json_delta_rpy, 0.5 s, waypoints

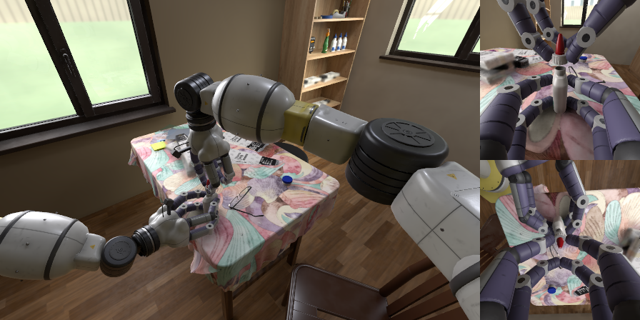R 743 194 143, 7 -8 -99, 72 70 0, 22, tips 29 -23 234, 29 25 234, -29 9 229, -29 -10 229. L 717 217 45, 84 -50 -21, -51 -86 0, 25, tips 29 25 233, 29 -26 233, -29 -25 233, -29 25 233. Camera 159 13 661, 81 12 -57, 15 -99 0

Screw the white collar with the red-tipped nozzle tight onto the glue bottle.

{"right": {"position": {"x": -1.7, "y": 1.2, "z": -12.7}, "rotation": {"roll": 0.0, "pitch": 0.1, "yaw": 0.0}, "grip": 0.04, "thumb": {"thumb_x": 0.0, "thumb_y": 27.3, "thumb_z": -11.8}, "index": {"index_x": 0.0, "index_y": -40.6, "index_z": -18.6}, "middle": {"middle_x": 0.0, "middle_y": -24.3, "middle_z": -12.3}, "ring": {"ring_x": 0.0, "ring_y": 24.6, "ring_z": -12.3}}, "left": {"position": {"x": 0.1, "y": -0.1, "z": 0.2}, "grip": 0.05, "thumb": {"thumb_x": 0.0, "thumb_y": -25.3, "thumb_z": -11.0}, "index": {"index_x": 0.0, "index_y": 38.4, "index_z": -18.0}, "middle": {"middle_x": 0.0, "middle_y": 36.9, "middle_z": -17.0}, "ring": {"ring_x": 0.0, "ring_y": -36.4, "ring_z": -16.9}}}
